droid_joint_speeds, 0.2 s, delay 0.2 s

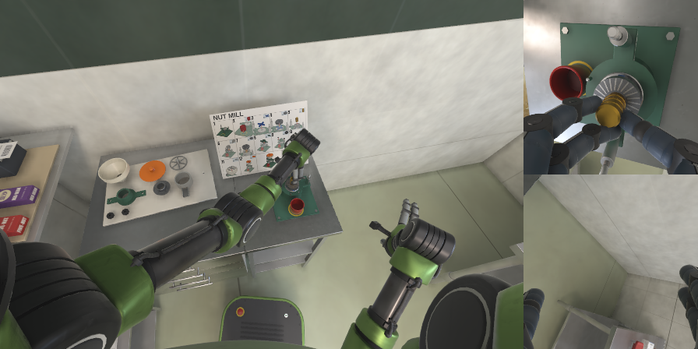R joints 29 -21 141 0 -108 -1, 389 -393 246, 68 -38 -62, 55 -30 78, 126, tips 0 -75 146, 12 74 147, -12 74 147. L joints -32 39 49 -20 -71 -130, 616 -98 119, -23 -5 -97, 94 25 -24, 5, tips 0 15 143, 12 -16 147, -12 3 140. Torso joints 825. Base. Camera 109 1 917, 54 4 -84, 7 -100 0

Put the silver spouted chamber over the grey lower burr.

[-0.01, 0.01, -0.01, 0.00, 0.00, 0.01, 0.00, 0.000, 0.000, 0.000, 0.000, 0.000, 0.000, 0.000, 0.000, 0.000, 0.00, -0.01, 0.02, 0.15, 0.06, -0.38, 1.00, 0.000, 0.000, 0.000, 0.000, 0.000, 0.000, 0.000, -0.010, 0.005, 0.000, 0.000, 0.000, 0.00]
